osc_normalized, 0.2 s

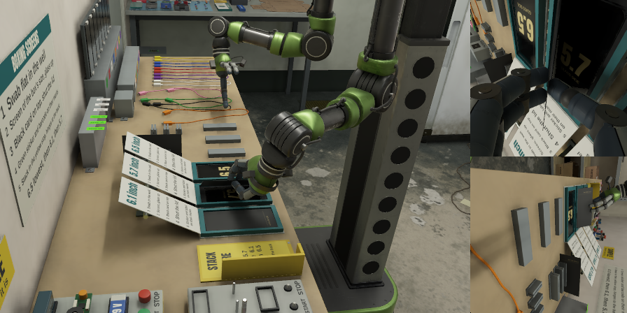R 368 -189 906, -9 89 -45, -5 45 89, 126, tips 0 -86 139, 12 84 140, -12 85 140. L 419 300 859, 36 -72 -59, 2 64 -77, 0, tips 0 6 145, 12 -7 146, -12 -7 146. Base. Camera 590 1213 1463, -15 -85 -50, -99 15 5

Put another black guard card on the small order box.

[0.000, 0.000, 0.000, 0.000, 0.000, 0.000, -1.00, 0.000, 0.000, 0.000, 0.000, 0.000, 0.000, 0.000, 0.000, 0.000, 0.009, -0.021, -0.007, -0.004, 0.022, 0.001, 1.00, 0.000, 0.000, 0.000, 0.000, 0.000, 0.000, 0.000, 0.000, 0.000, 0.000, 0.000, 0.000]
